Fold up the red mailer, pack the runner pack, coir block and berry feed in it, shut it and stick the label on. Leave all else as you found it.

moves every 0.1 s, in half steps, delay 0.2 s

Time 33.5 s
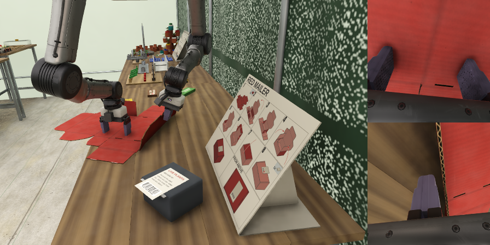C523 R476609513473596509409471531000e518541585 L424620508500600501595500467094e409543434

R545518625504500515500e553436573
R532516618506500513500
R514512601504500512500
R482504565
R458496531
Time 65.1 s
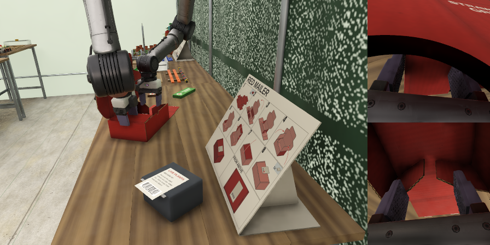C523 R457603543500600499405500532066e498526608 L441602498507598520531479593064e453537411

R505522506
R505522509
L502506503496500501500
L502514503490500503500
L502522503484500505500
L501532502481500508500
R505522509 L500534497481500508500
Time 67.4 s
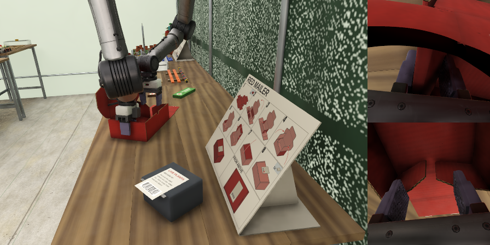C523 R458603544500600499405500532066e498526608 L439614493495599486532515594033e455542423

L494504487492500503500
hold
hold
L499504496494498502500
L499506498502498499500
L500508500510500497500
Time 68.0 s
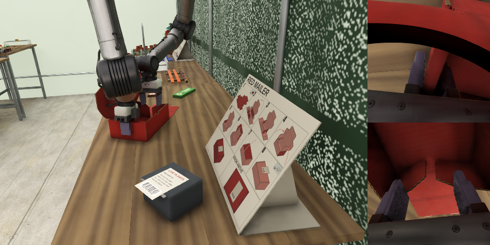C523 R458603544500600499405500532066e498525608 L439614492495599487532514594015e455541422

L501510502516500495500
L501512502516500495500
hold
L500510500500498500500
hold
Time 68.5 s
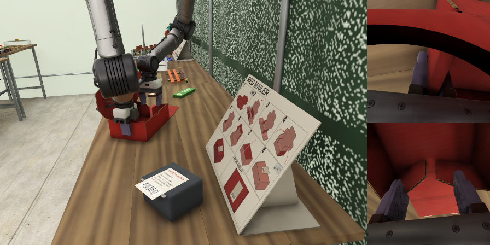C523 R458603544500600499405500532066e498525608 L439614492500600500532500595009e454540417

hold
L500514500500500500508
L500518500
L500524500
L500524500
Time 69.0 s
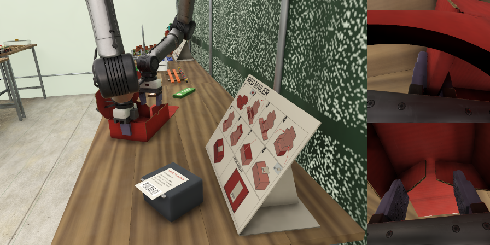C523 R458603544500600499405500532066e498525608 L439614492500600500532500595009e454540417

L500518500
L500522500
L500526500
L502526499
L502528499502498499508
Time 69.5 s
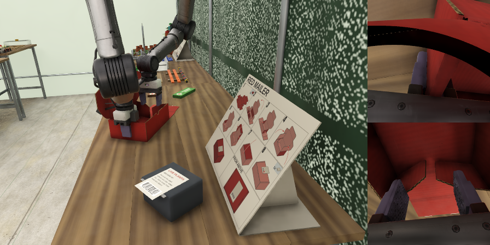C523 R458603544500600499405500532066e498525608 L439617492500600500532500595010e454540418

hold
hold
hold
hold
hold
hold
hold
L500530497
hold
L500532497
hold
L502534499
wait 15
R500508503 L500526497500498500490
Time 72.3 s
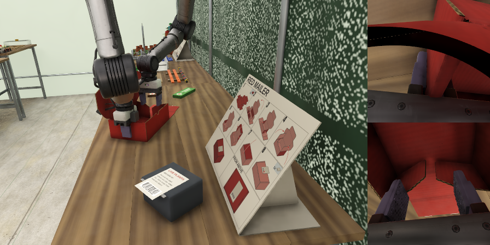C523 R458603544500600499405500532066e498525608 L439617492500600500532500595010e454540418

R498494501 L500518497
R494480499500500500500
R493470498
R494478499 L502518499
R500492500
hold
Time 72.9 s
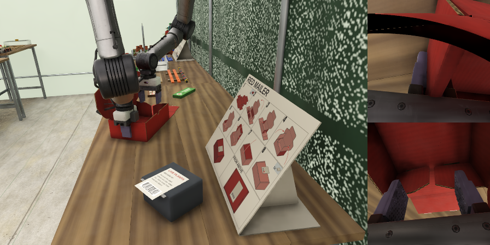C523 R457599544500600500405500532069e497525609 L439617492500600500532500595009e454540418

hold
R501502502
hold
hold
hold
hold
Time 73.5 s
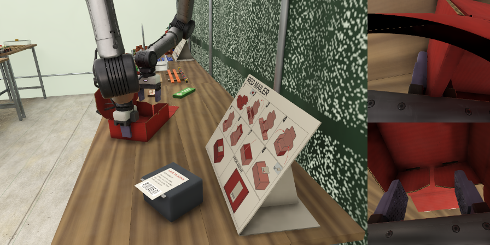C523 R457598544500600500405500532069e497524610 L439617492500600500532500595009e454540418

R500502500
R498502501
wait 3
R514502534500500500460
R524502570500500500460
R532502589502500499460
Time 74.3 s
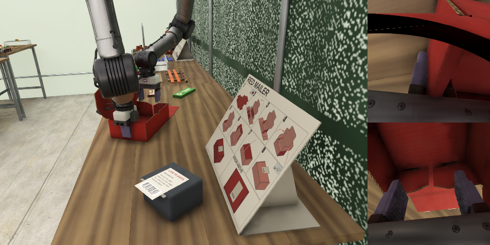C523 R456598544500600500405500532069e497524609 L439617492500600500532500595009e454540418

R527504583500504500500
R524512573500530500460e547470527
R523522561500558500460e550486512
R520528551500572500460
R518530549502576499461
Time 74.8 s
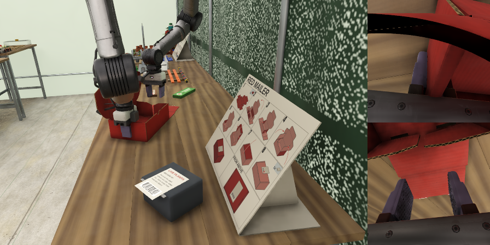C523 R462599563500600500408500539048e509515619 L439617492500600500532500595009e454540418

R517530550502578499500
R517530550500580500500
R517530550500578500500
R518530549500578500500
R517534548500574500500e527502492
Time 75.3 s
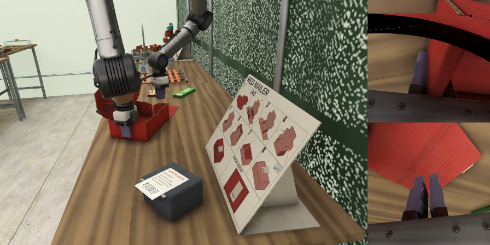C523 R466606574500600500447500585007e521515618 L439617492500600500532500595009e454540418

R518538549500568500500
R517542550500564500500
R516540546500558500500
R511526530500538500500
hold
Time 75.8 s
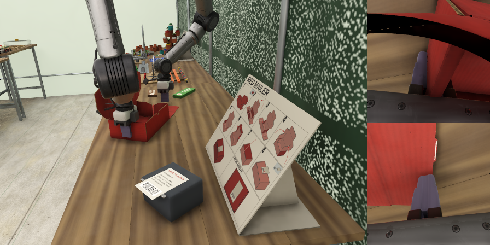C523 R471616588500600499516501599000e528517615 L439617492500600500532500595009e454540418

hold
hold
hold
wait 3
R500508500
R502516499
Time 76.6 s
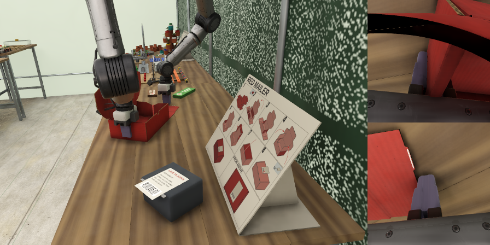C523 R472619592500600499532501595000e529518614 L439617492500600500532500595009e454540418

R500514497
hold
R499500496
R498500491
R497500487
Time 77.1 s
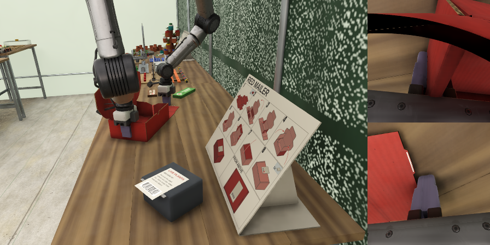C523 R472621592500600499532501595000e528519613 L439617492500600500532500595009e454540418

R497500490
R498500491500500500500
R498498491
R497486490
R497474487494500502500
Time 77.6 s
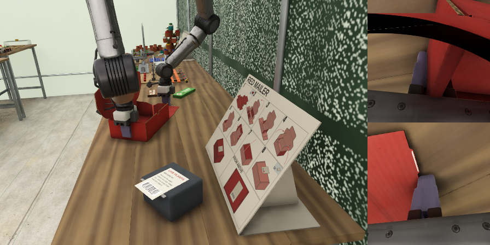C523 R472621591500600501532499595000e528520612 L439617492500600500532500595009e454540418

R496466482472500509500
R495464478450500517500
R493464475439500520500
R491466469444500519500
R487472461461502515500
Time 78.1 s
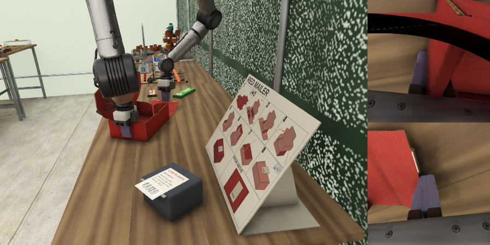C523 R471614589493597479531522592000e531514616 L439617492500600500532500595009e454540418

R485480456479502509500
R484486451494500502500
R484488451506500498500e488510497
R484488447513500494500
R483488442518500494500
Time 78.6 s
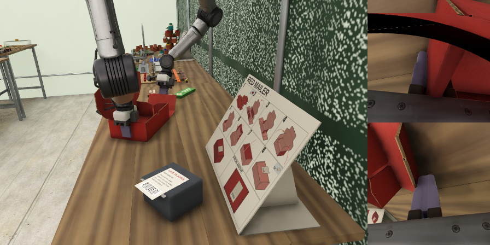C523 R468608580486589457528545585000e532511618 L439617492500600500532500595009e454540418

R481488436513500497500
R481486436506500498500
R482486438498500501500
R481488441494500502500
R489494460494500502500
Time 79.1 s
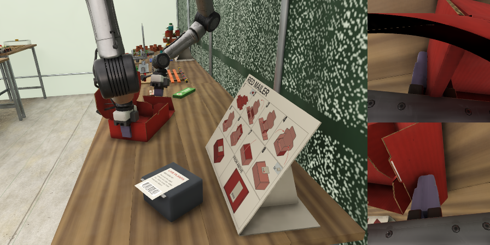C523 R463604565489594467530535589000e529517615 L439617492500600500532500595009e454540418

hold
R500500497
hold
R502500499499500498540
R502504503493500501540
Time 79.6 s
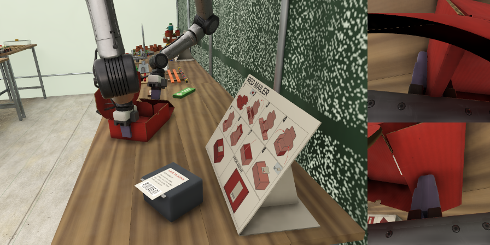C523 R461603558488593464529538588000e527520612 L439617492500600500532500595009e454540418

R505510506488500504540
R506514511487500506540
R506514511485500504540
R504514512485500504540
R504514512488500504538
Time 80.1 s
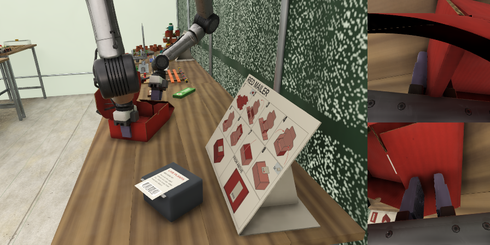C523 R462605559486589457528545585023e528519613 L439617492500600500532500595009e454540418

R504516512491500505500
R504516512492500503500
R503510508494500502500
R501504502496500501500
R500508497482500504500e505508491
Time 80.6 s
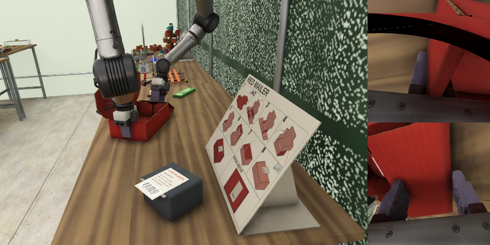C523 R463608562483585449527553580064e527518614 L439617492500600500532500595009e454540418

R498514491465500510500e516526469
R498512491463502514500e522532460
R499506493479502509500e515520473
R498502491492500503500
hold
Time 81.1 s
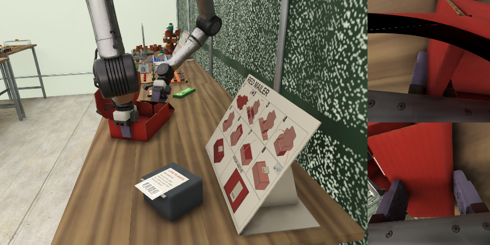C523 R462611562478572434523570568067e530522610 L439617492500600500532500595009e454540418

hold
hold
R497494487502500499500
R496490485504500499500
R495488484504500499500
R495488484504500499500
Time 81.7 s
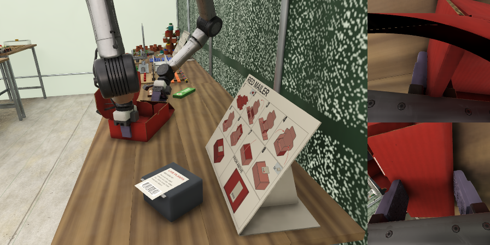C523 R462610562477571433523571567067e531522609 L439617492500600500532500595009e454540418

R496486482506500498500
R496488482506500498500
R496488482506500498500
R496490485506500498500
R497492487
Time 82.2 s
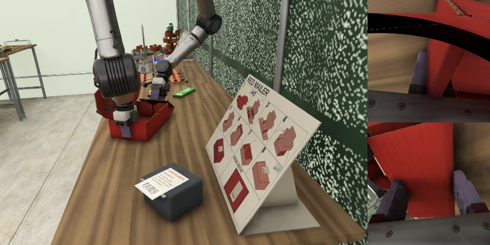C523 R462607561479576438524565572067e530520611 L439617492500600500532500595009e454540418

hold
R499500493498500501500
hold
R501502494498500501515
R500504497
R504506502
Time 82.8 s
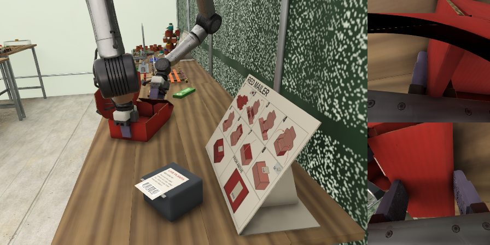C523 R461606560480578441525563574067e530519612 L439617492500600500532500595009e454540418

R505508506
R505506509
R503504508
hold
R499504498492500503500
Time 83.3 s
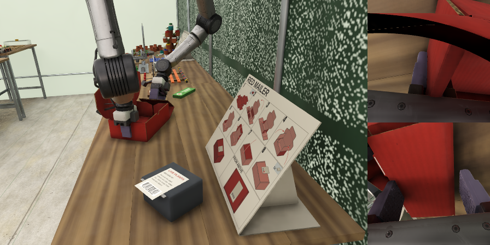C523 R462607561480577440525563573082e530519612 L439617492500600500532500595009e454540418

R499508496484500505500
R498508494479500506500
R498508494482500506500
R499506496488500504500
hold
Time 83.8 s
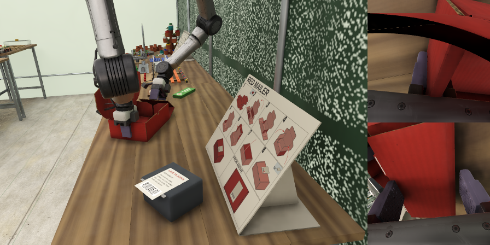C523 R462608561478572434523569568082e531521610 L439617492500600500532500595009e454540418

hold
R503500500
R503500500500500500483
hold
hold
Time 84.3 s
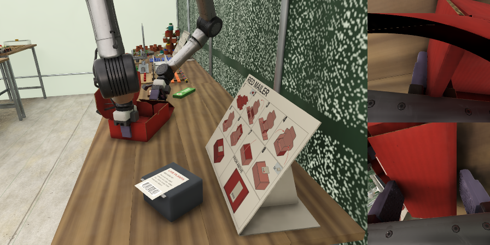C523 R462609560476566429521575563082e531522608 L439617492500600500532500595009e454540418

hold
hold
hold
R500500497502500499500
R499498493506500498500
